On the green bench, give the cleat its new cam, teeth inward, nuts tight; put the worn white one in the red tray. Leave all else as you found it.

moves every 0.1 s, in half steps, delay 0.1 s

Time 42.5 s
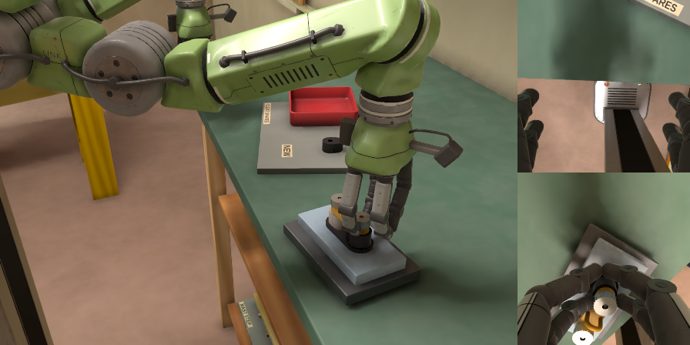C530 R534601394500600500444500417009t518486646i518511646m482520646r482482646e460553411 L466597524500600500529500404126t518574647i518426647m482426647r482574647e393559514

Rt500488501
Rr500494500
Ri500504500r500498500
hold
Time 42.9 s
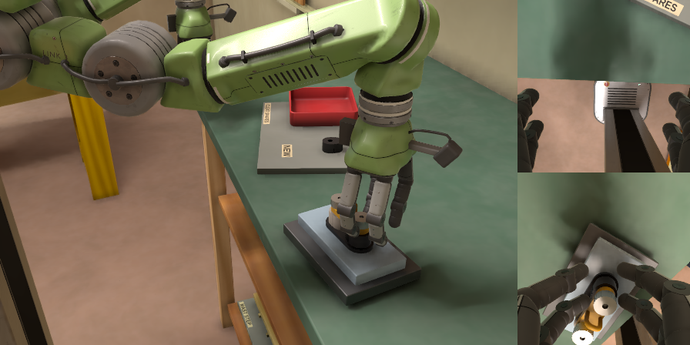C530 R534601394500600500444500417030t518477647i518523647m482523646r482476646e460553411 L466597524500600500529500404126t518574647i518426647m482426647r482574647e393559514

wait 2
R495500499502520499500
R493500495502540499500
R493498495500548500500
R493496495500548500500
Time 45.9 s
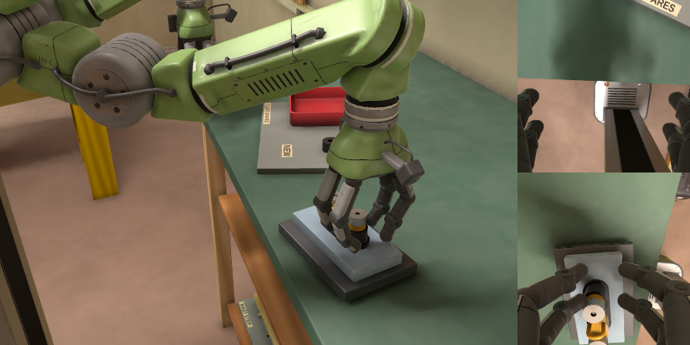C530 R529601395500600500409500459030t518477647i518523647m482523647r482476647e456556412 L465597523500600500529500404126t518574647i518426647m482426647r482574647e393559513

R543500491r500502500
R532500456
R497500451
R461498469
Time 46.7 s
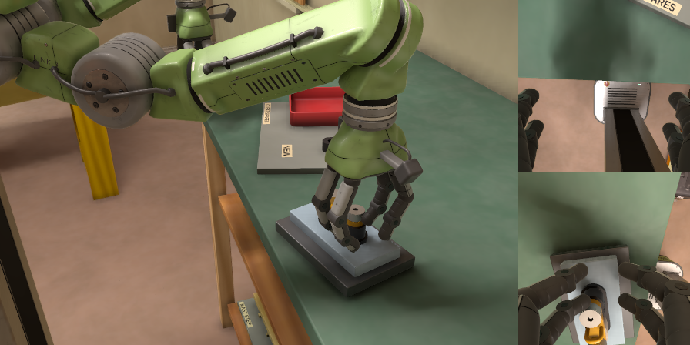C530 R529601395500600500409500459030t518477647i518523647m482523647r482476647e456556412 L465597524500600500529500404126t518574647i518426647m482426647r482574647e393559513

R544500488
R531500454r500501500
R493500453
R458498471
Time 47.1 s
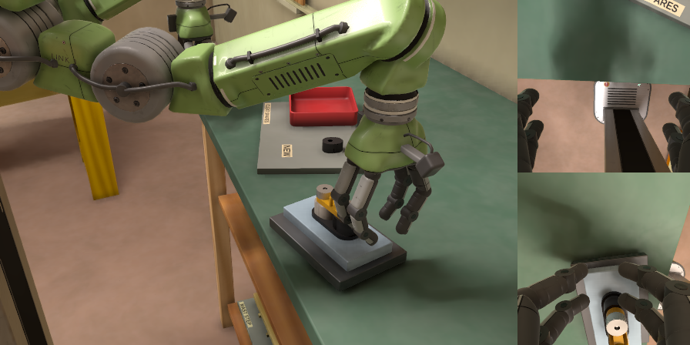C530 R536601391499600500409499459030t518477647i518523647m482523647r482477647e462555409 L467598524500600500529500404126t518574647i518426647m482426647r482574647e393559514

R449494511
R466494548
R504498551
R538500529
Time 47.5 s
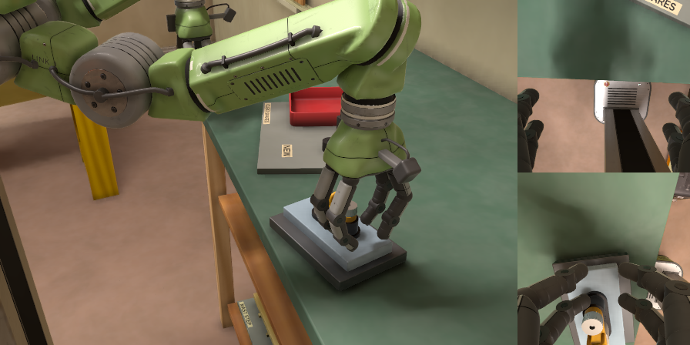C530 R528600394500600500409500459030t518477647i518523647m482523647r482477647e456556412 L465597523500600500529500404126t518574647i518426647m482426647r482574647e393559513

R546502487
R531500454
R492498451
R458496471
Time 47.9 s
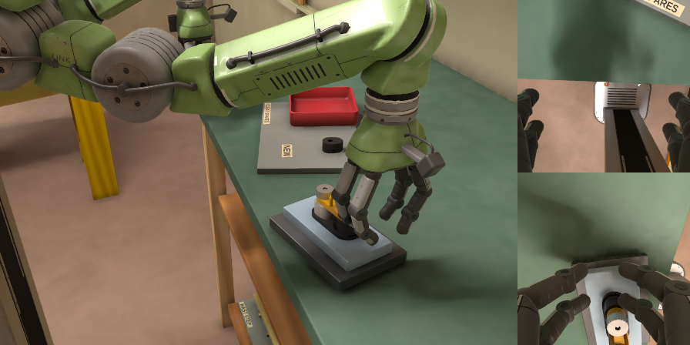C530 R535601390499600500409499459030t518477647i518523647m482523647r482477647e462555409 L467598524500600500529500404126t518574647i518426647m482426647r482574647e393559514

R450496513
R466496548
R504498551
R538500529
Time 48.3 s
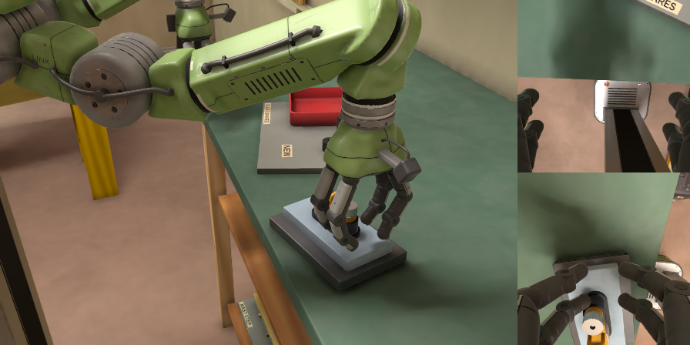C530 R529600396500600500409500459030t518477647i518523647m482523647r482477647e457556412 L465597524500600500529500404126t518574647i518426647m482426647r482574647e393559513

R546500487
R532500456
R501498462
R473496486
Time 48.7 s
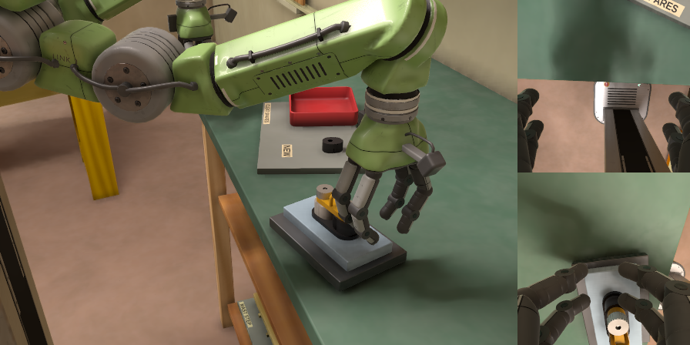C530 R536601391499600500409499459030t518477647i518523647m482523647r482477647e463554410 L467598524500600500529500404126t518574647i518426647m482426647r482574647e393559514

R470496508
R481496518
R493498516
hold
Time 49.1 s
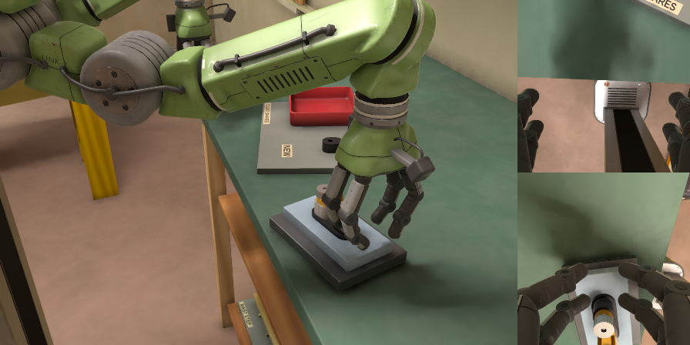C530 R532600392500600500409500459030t518477647i518523647m482523647r482477647e459555411 L465597524500600500529500404126t518574647i518426647m482426647r482574647e393559513

hold
hold
hold
hold
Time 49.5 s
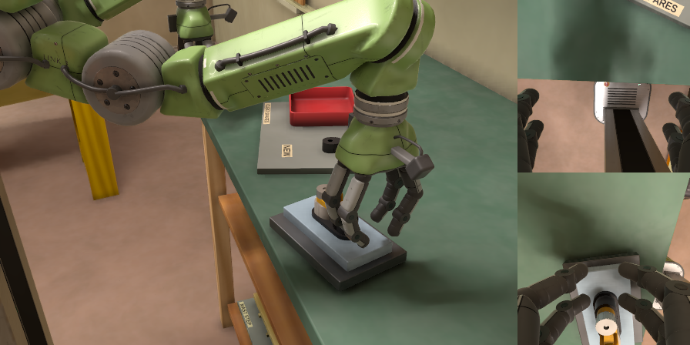C530 R532601393500600500409500459030t518477647i518523647m482523647r482477647e459555411 L466598524500600500529500404126t518574647i518426647m482426647r482574647e393559514

R494496501
hold
hold
hold
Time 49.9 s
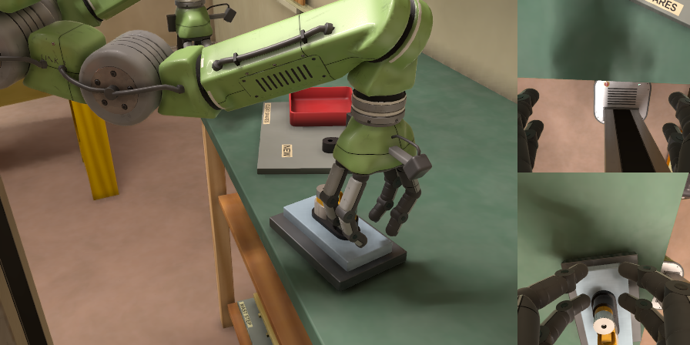C530 R532600393500600500409500459030t518477647i518523647m482523647r482477647e459555411 L466597524500600500529500404126t518574647i518426647m482426647r482574647e394559514

hold
hold
R489500548502488499500
R487502584502480499500
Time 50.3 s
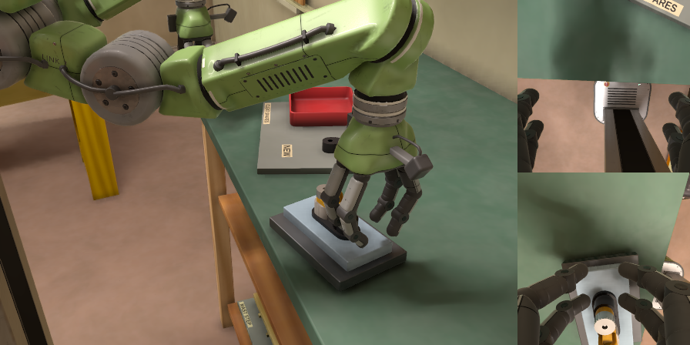C530 R532600394500600500409500458030t518477647i518523647m482523647r482477647e458556412 L466597523500600500529500404126t518574647i518426647m482426647r482574647e393559514

R503500540499486498500
R516500479500494500500
R498500457
R469500467m500495499
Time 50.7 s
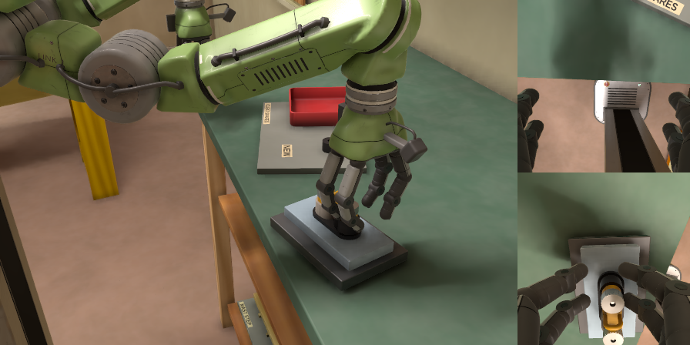C530 R532601399500600500414500450030t518477647i518523647m482525647r482477647e458556413 L466597524500600500529500404126t518574647i518426647m482426647r482574647e394559514

R456500505m500499500
R463496540
R493498551e495496515 Le500502500
R527498535r500503499
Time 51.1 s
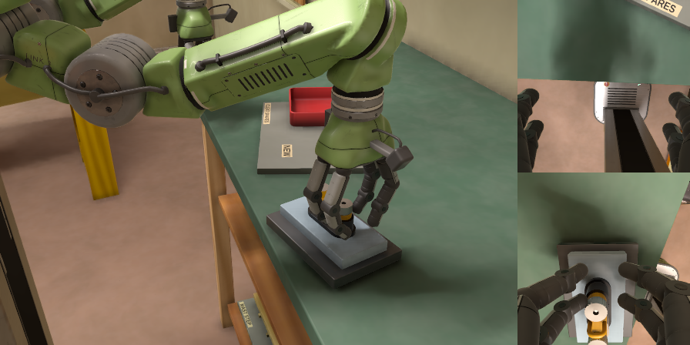C530 R526601401500600500413501450030t518477647i518523647m482523647r482476647e452556415 L466597523500600500529500404126t518574647i518426647m482426647r482574647e393559513

R541498495r500501500
R534500459m500496499
R504502451m500493498
R469500467
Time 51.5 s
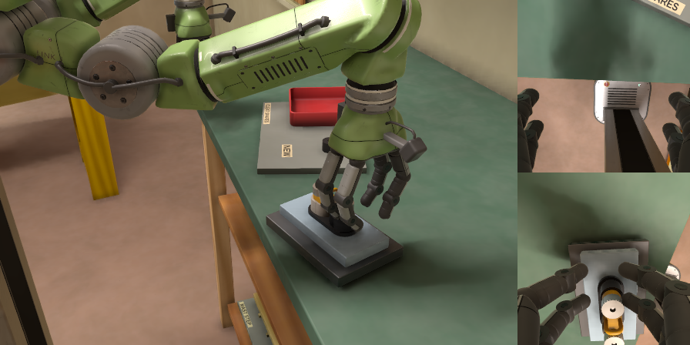C530 R532601397500600500413500450030t518477647i518523647m482524647r482477647e458555413 L466598524500600500529500404126t518574647i518426647m482426647r482574647e394559514

R450498506m500499500
R460494542
R497496550
R530498536m500501500r500502499
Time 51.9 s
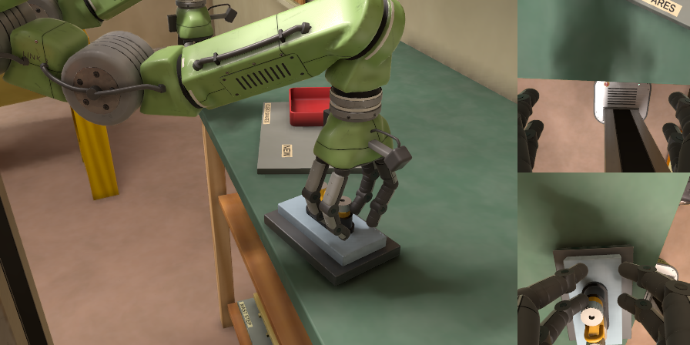C530 R525601401501600500413501450030t518477647i518523647m482523647r482476647e452556415 L466597523500600500529500404126t518574647i518426647m482426647r482574647e393559513

R544500495
R534500459
R499500452r500499500
R464498466m500499500r500499500
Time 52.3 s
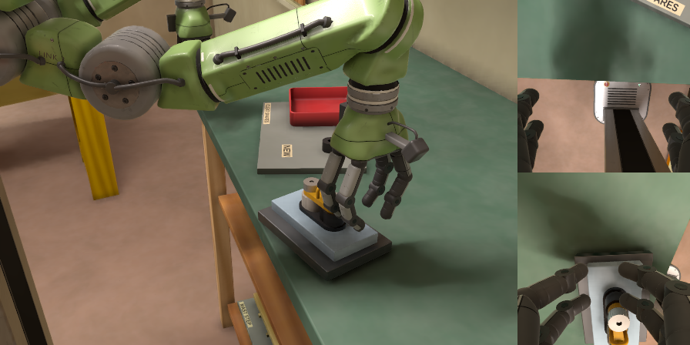C530 R533601399500600500413500450030t518477647i518523647m482524647r482478647e458555413 L466598524500600500529500404126t518574647i518426647m482426647r482574647e394559514

R450496506
R461496544
R497498550
R534500534
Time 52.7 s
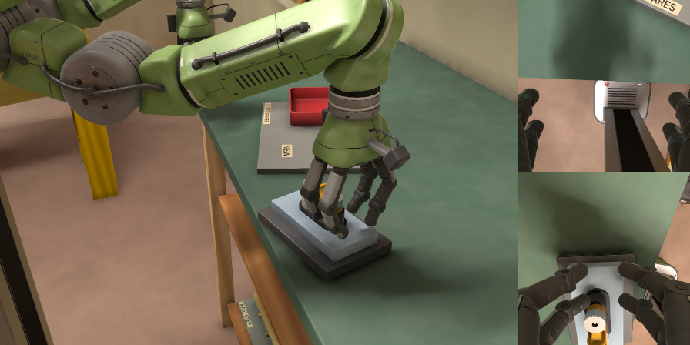C530 R525601401501600500413501450030t518477647i518523647m482523647r482477647e452556415 L465597523500600500529500404126t518574647i518426647m482426647r482574647e393559513

R547500493
R536500458
R499500452
R462498467
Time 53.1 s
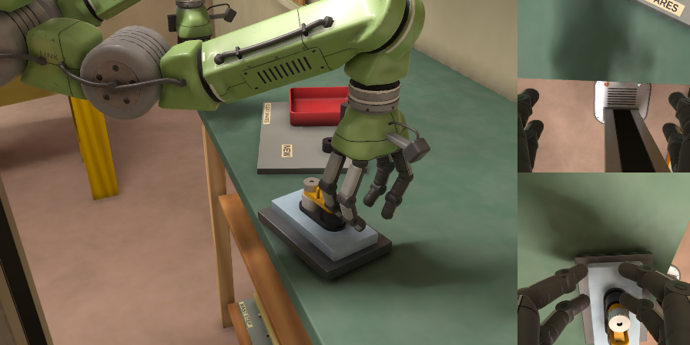C530 R533601399500600500413500450030t518477647i518523647m482524647r482477647e458555413 L466598524500600500529500404126t518574647i518426647m482426647r482574647e394559514

R448496507
R459496545
R497498550
R535500533
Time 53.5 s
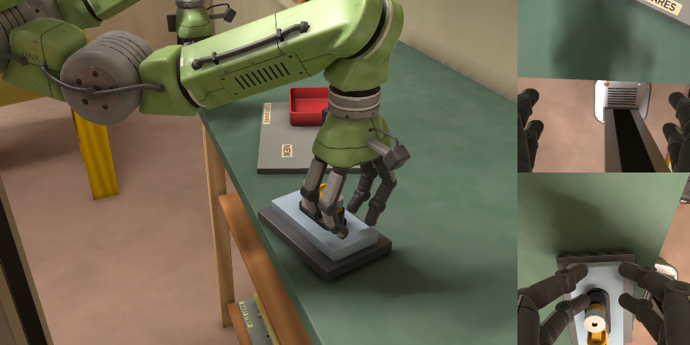C530 R525601401501600500413501450030t518477647i518523647m482524647r482477647e452556415 L465597523500600500529500404126t518574647i518426647m482426647r482574647e394559513

R546500492
R535500456
R498500453
R461498469
